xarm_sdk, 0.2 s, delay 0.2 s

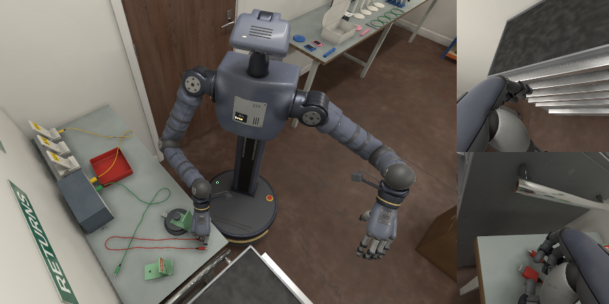R 488 -46 36, 0 0 -100, 95 32 0, 14, tips 18 26 106, 17 68 108, 7 44 74, -10 40 66, -22 39 59. L 433 457 322, 0 0 -100, -100 0 0, 96, tips 15 12 123, 21 -106 124, 4 -106 125, -13 -107 122, -28 -104 102. Base. Camera 839 125 1107, -59 -16 -79, -31 95 4
right.set_servo_cartesian([488.3, -46.0, 35.8, -179.8, 0.1, 108.5])
right.set_gripper_position(128)
right.move_thumb(17.6, 26.4, 106.1)
right.move_index(17.3, 68.0, 107.5)
right.move_middle(6.5, 43.8, 73.8)
right.move_ring(-10.1, 39.9, 65.6)
right.move_little(-21.5, 39.3, 59.4)
left.set_servo_cartesian([432.5, 456.9, 322.1, 180.0, 0.0, -90.0])
left.set_gripper_position(850)
left.move_thumb(15.0, 12.0, 123.1)
left.move_index(21.1, -105.6, 124.2)
left.move_middle(4.0, -106.2, 125.3)
left.move_ring(-12.6, -106.9, 121.5)
left.move_little(-28.2, -104.4, 102.2)
base.move(0.0, 0.0, 0.0)

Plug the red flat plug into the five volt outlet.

right.set_servo_cartesian([489.9, -43.1, 23.1, -179.9, 0.0, 108.2])
right.set_gripper_position(133)
right.move_thumb(18.1, 25.9, 106.6)
right.move_middle(6.5, 43.9, 73.6)
right.move_ring(-10.2, 39.8, 64.8)
right.move_little(-21.3, 39.4, 59.4)
left.set_servo_cartesian([432.4, 456.7, 322.1, 180.0, 0.0, -90.0])
base.move(0.2, 0.0, 0.0)
